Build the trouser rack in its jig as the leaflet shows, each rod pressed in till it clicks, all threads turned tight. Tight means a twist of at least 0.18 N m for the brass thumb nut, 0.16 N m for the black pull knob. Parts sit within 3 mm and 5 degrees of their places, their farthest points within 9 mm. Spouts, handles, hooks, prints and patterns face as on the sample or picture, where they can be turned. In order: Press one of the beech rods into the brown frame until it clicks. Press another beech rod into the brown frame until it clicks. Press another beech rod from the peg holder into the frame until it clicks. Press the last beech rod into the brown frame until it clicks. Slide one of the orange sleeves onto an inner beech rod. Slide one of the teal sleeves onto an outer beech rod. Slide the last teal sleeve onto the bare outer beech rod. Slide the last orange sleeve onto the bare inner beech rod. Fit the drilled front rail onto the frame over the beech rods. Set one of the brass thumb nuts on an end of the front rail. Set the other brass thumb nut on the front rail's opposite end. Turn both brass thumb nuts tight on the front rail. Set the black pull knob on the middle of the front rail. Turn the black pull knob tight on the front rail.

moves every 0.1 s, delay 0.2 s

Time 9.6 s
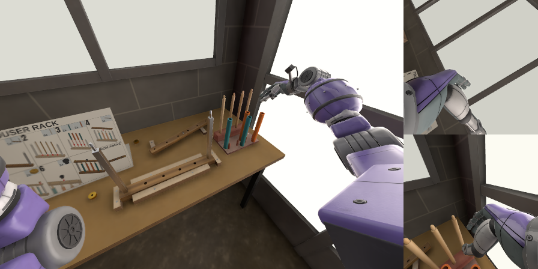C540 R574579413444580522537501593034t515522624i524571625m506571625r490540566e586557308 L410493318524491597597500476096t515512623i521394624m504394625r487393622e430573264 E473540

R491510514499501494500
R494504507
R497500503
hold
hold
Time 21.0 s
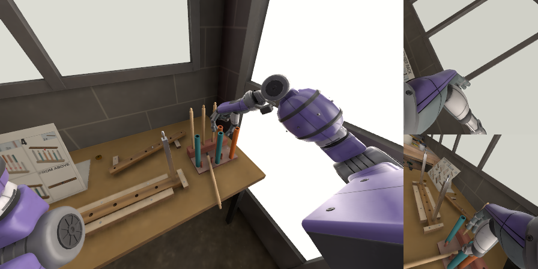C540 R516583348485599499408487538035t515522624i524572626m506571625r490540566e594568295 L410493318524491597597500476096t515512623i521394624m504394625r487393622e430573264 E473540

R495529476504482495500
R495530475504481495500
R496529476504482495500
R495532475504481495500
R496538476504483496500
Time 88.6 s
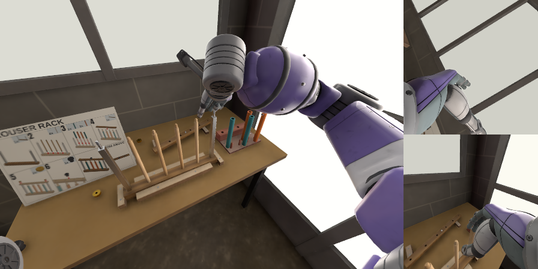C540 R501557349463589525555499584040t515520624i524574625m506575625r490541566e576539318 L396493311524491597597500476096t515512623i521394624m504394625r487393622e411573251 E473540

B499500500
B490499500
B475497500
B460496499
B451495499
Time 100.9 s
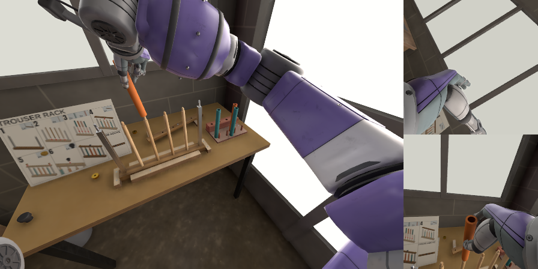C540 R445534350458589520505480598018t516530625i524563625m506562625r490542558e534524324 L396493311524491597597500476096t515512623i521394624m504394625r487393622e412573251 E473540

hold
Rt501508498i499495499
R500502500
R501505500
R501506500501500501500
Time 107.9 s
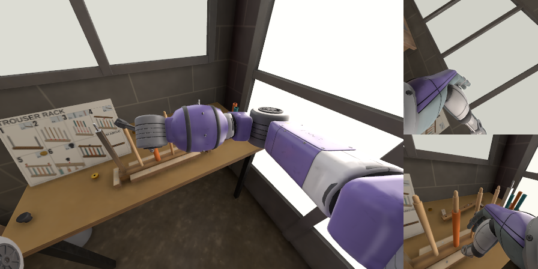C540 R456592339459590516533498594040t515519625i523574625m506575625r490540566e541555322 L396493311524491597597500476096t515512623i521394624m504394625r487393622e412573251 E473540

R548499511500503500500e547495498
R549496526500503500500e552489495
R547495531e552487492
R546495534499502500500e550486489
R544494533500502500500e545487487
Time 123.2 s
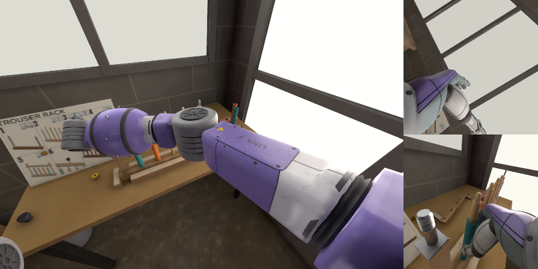C540 R429597347473592530574500567040t515519625i524574625m506574625r490540566e497546308 L396493311524491597597500476096t515512623i521394624m504394625r487393622e412573251 E473540

R527497484500501500500e523501515
R532521490500503500500e526512513
R538535499500504500500e531520512
R545531505501503500500e538518513
R551519511501503500500e546510515
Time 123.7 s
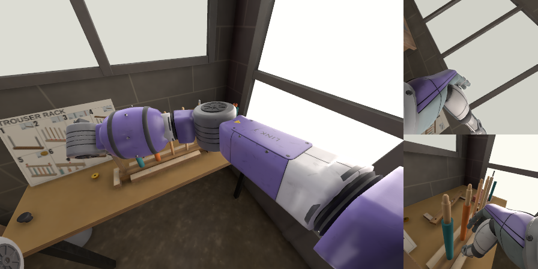C540 R440597340473591531575500566040t515519625i524574625m506574625r490540566e507548314 L396493311524491597597500476096t515512623i521394624m504394625r487393622e411573251 E473540

R554509515500504500500e549503514
R554500519500504500500e550497513
R552493521501503500500e550493510
R553491522501503500500e552491507
R551488522500503501500e550489503
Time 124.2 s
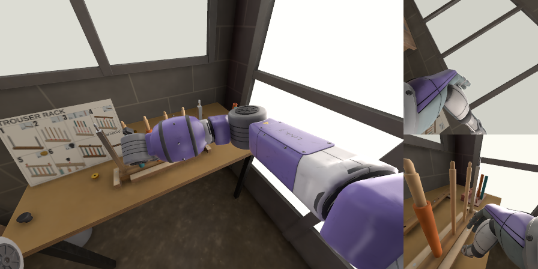C540 R469605348475591534580499561040t515519625i524574625m506574625r490540566e536551322 L396493311524491597597500476096t515512623i521394624m504394625r487393622e411573251 E473540

R552488522500503500500e550488500
R550488521501503500500e548488497
R550489521e547487494
R552488522500503500500
R551488522500503500500
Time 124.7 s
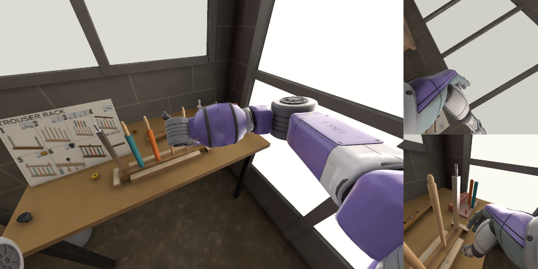C540 R493600358475590536582499557040t515519625i524574625m506574625r490540566e556547322 L396493311524491597597500476096t515512623i521394624m504394625r487393622e411573251 E473540

R552488523501503501500
R550490524501503501500e540489483
R549492526501503500500e533489484
R547494531501503500500e525492486
R544498536501503500500e518496489
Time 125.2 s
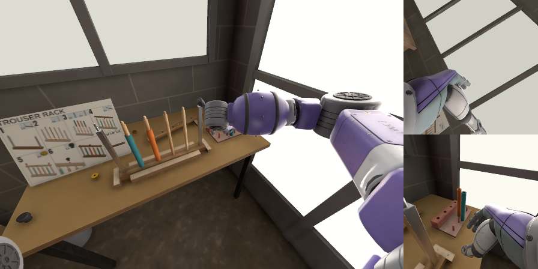C540 R520594370476589538585500553040t515519625i524574625m506574625r490540566e580541316 L396493311524491597597500476096t515512623i521394624m504394625r487393622e411573251 E473540

R539500541501503501500
R535504544501503501500
R527507542501503500500
R519508538501503500500
R512508531
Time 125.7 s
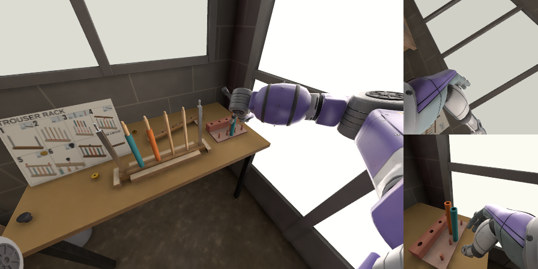C540 R543593392478589541588500548040t515519625i524574625m506574625r490540566e587540311 L396493311524491597597500476096t515512623i521394624m504394625r487393622e411573251 E473540

R507507523501501500500
R504504514501501500500
hold
hold
R499501500
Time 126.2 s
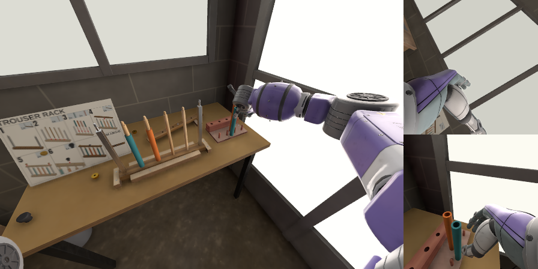C540 R548596404479588542589500546040t515519625i524574625m506574625r490540566e583541314 L396493311524491597597500476096t515512623i521394624m504394625r487393622e411573251 E473540

hold
hold
hold
R497506504
R494513510t500504500i500497500m501497500
R492515512i499499500m500499500e483504508
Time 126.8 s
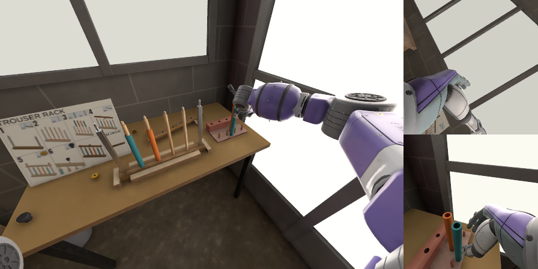C540 R549596404479588542589500545040t515519625i524574625m506574625r490540566e582541314 L396493311524491597597500476096t515512623i521394624m504394625r487393622e411573251 E473540

R493513512t500508499i499497500m500496499r500500498
R495509510t500501500i500499500m500499500r501500500
R497507507t500504499i500497499m500497499r500500499
R498503504t500499500i500499500m500499500r500500501
hold
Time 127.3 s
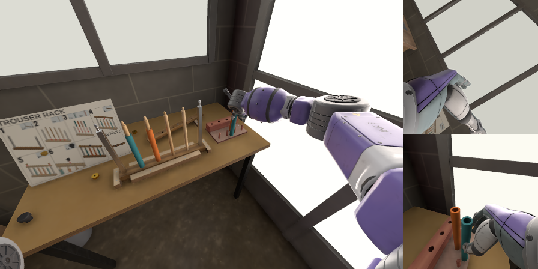C540 R545603410479588542589500546031t515525624i523571625m506570625r490540565e575544317 L396493311524491597597500476096t515512623i521394624m504394625r487393622e412573251 E473540

hold
Rt500501500i500498500m500498500
Rt500504500i500496500m500496500
Ri500496500m500496500
Rt500503500i500496500m500496500
Rt500503500i500496500m500496500
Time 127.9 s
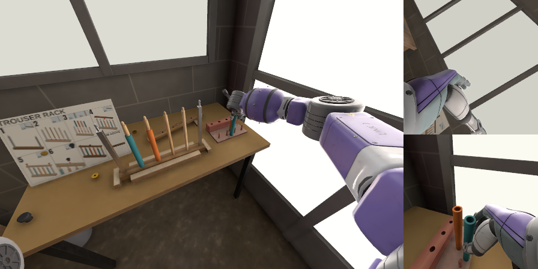C540 R545604411479588542589500545025t515527624i523567625m506567625r490540566e573545318 L396493311524491597597500476096t515512623i521394624m504394625r487393622e412573251 E473540

Rt500503500i500496500m500496500
Rt500501500i500495500m500496500
Rt500499500i500501500m500496500
Rt500504499i500499499m500500499
Rt501510498i499497499m500499499r500500497
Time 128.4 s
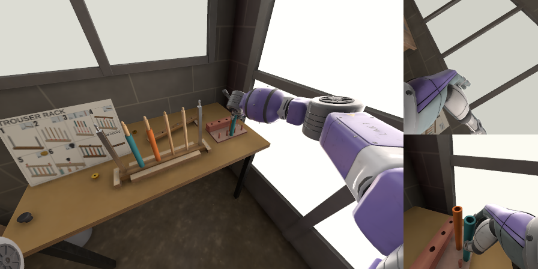C540 R545604411479588542589500545019t515528624i524563626m506562625r490540566e573545318 L396493311524491597597500476096t515512623i521394624m504394625r487393622e412573251 E473540

Rt501508498m500500499
Rt500505499m500498499r500500497
Ri500496499r500500497
hold
Rt501505499r500501497
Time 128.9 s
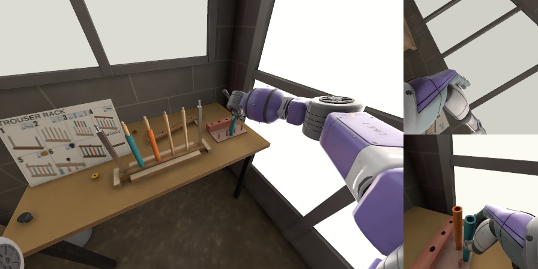C540 R545604411479588542589500545018t515530624i523564626m506562625r490540563e573545318 L396493311524491597597500476096t515512623i521394624m504394625r487393622e412573251 E473540

R500499501t501506499
R500492501i499496499m500497500r500501498
R500483500r500501498
R500471499t501507498m500497499
R498463497500499500500i499495499m500497498r500501499
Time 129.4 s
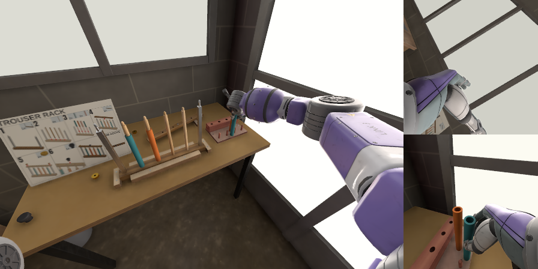C540 R545602411479588542589500545018t515530624i524563625m506562625r490541559e574544318 L396493311524491597597500476096t515512623i521394624m504394625r487393622e412573251 E473540

R492459487501494499500t501508498r500501499
R484460476501489498500m500496499e522482491
R477461472502486498500r500501499
R470463475502485498500
R465462481502484498500
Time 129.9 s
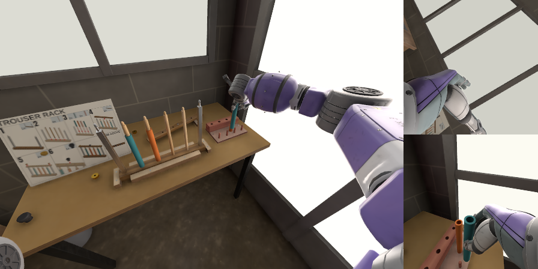C540 R540582404476588541584497554017t515530624i524563626m506562625r490543557e582536315 L396493311524491597597500476096t515512623i521394624m504394625r487393622e411573251 E473540

R462463486501484497500
R460463491502485497500
R459464494502485498500e485486508
R458465497502485498500e483483508
R457464499502485498500
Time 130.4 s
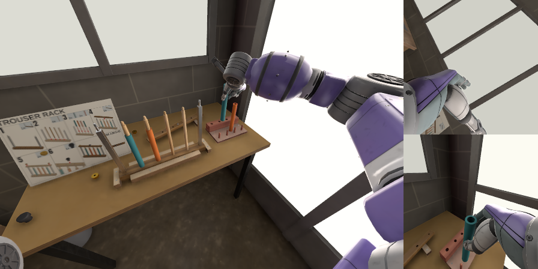C540 R521563396469588537566491575017t515530624i524563626m506561625r490543556e580530316 L396493311524491597597500476096t515512623i521394624m504394625r487393622e411573251 E473540

R457465497502485498500
R458465493502484498500
R460466487502484498500
R463467480503484498500
R466469473503484498500e492487502
